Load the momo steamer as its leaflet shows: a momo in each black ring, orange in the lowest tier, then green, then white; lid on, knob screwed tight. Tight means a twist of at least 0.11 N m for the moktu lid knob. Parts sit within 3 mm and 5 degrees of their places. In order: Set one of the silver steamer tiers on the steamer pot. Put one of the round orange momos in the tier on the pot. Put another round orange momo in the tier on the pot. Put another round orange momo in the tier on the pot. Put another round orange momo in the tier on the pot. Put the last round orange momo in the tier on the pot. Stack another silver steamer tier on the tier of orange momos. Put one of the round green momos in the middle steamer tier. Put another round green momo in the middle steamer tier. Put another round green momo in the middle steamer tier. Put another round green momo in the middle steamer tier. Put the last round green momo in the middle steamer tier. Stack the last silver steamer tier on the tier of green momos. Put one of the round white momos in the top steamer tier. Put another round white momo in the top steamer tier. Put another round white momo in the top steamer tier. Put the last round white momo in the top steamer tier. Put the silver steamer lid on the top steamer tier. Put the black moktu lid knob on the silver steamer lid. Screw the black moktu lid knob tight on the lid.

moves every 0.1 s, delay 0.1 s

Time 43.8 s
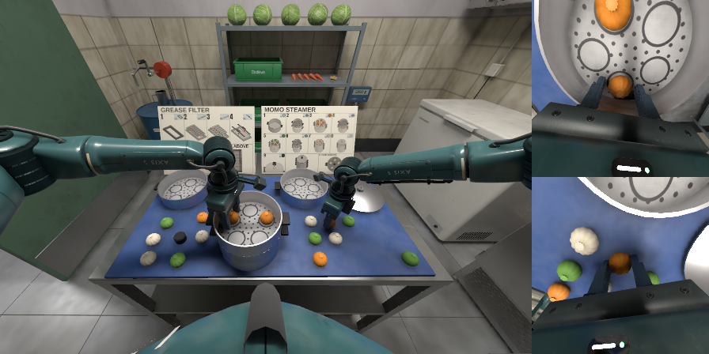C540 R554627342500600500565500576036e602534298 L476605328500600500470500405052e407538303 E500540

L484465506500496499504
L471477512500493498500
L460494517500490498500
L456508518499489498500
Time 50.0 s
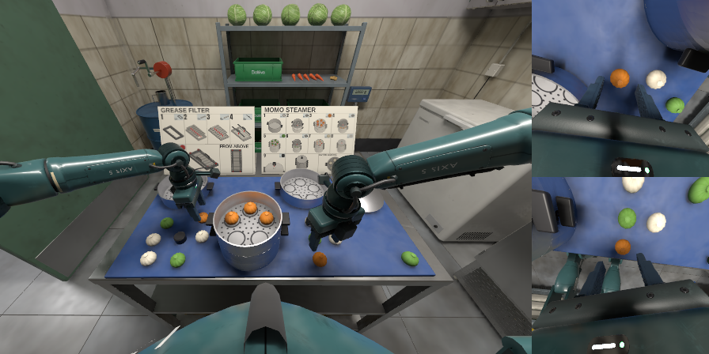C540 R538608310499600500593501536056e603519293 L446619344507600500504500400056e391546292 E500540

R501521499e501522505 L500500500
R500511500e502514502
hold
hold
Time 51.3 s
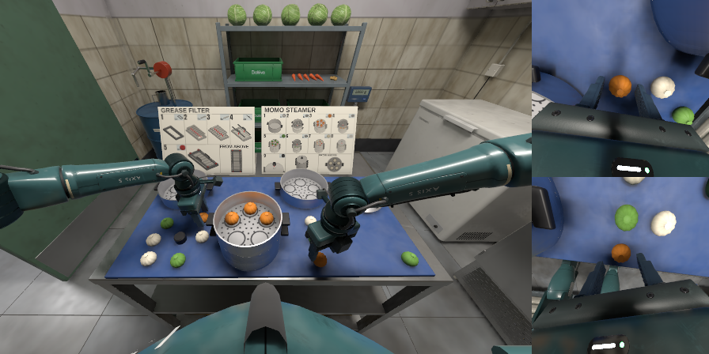C540 R538617309500600500593500536056e604528295 L447627344507600500504500400050e393550293 E500540

L500503499
hold
L500500500
L500500500500500500486
hold
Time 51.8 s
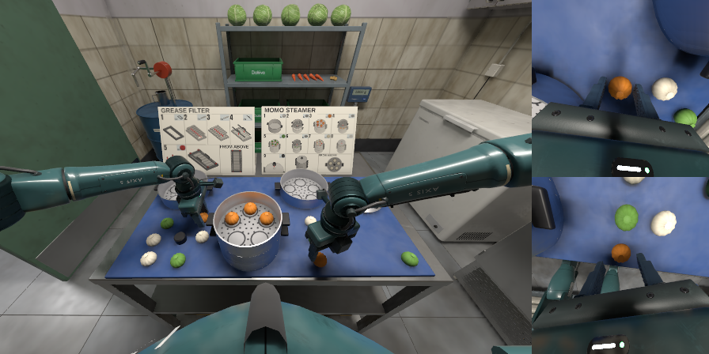C540 R538617309500600500593500536056e604528295 L447629344507600500504500400048e393550293 E500540

hold
hold
hold
hold
L500487500500500500496
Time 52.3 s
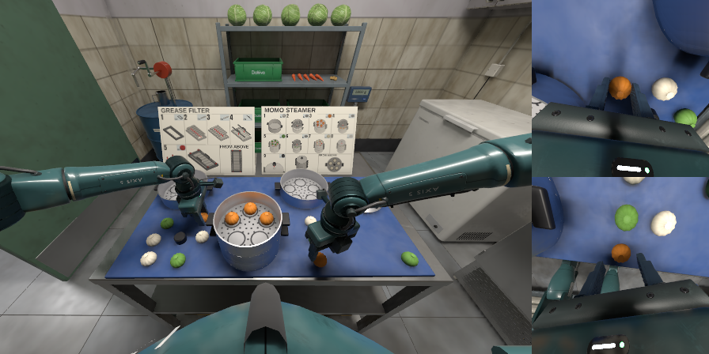C540 R538617309500600500593500536056e604528295 L447629344507600500504500400037e393550293 E500540

L501472500
L503458498500498500500
L505451495500496500500
L511449490500492500500
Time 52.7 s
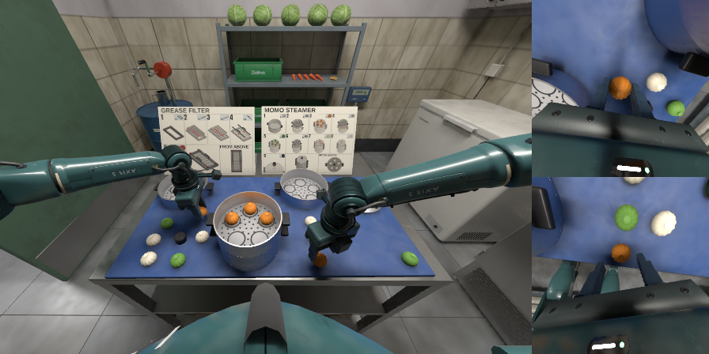C540 R538617309500600500593500536056e604528295 L448618344507600500505500400037e392546292 E500540

L518452484499486500500
L525459478499481500500e504478502
L531467473499477500500
L536476468499473500500
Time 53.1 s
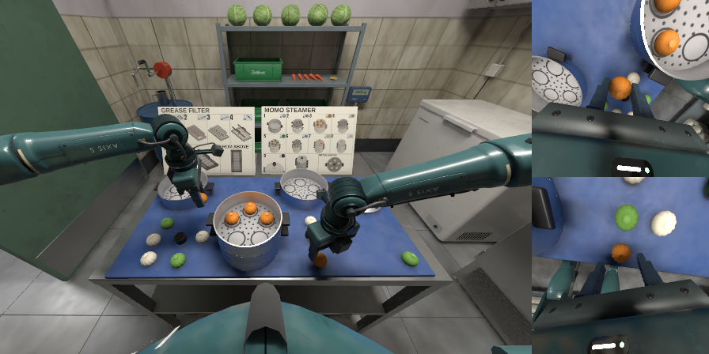C540 R538617309500600500593500536056e604528295 L455597337507600502525500403037e391536292 E500540

L539485465500471500500
L539497465500470500500
L538507467500470499500
L530520474500477499500
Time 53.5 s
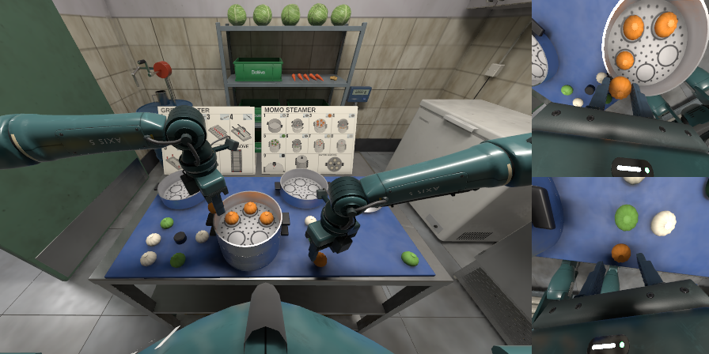C540 R538617309500600500593500536056e604528295 L472590322504600505564501423037e398530296 E500540

L520530482500484499500
L510530491499491499500
L503524497e503508503
L501514499e500503501
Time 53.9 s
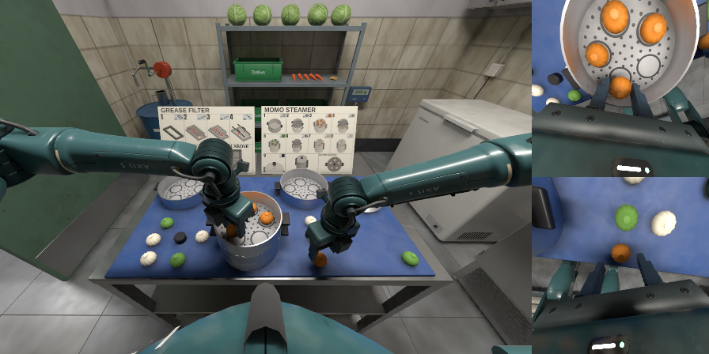C540 R538617309500600500593500536056e604528295 L481601313503600505581500442037e405535302 E500540

L500505500
hold
hold
hold
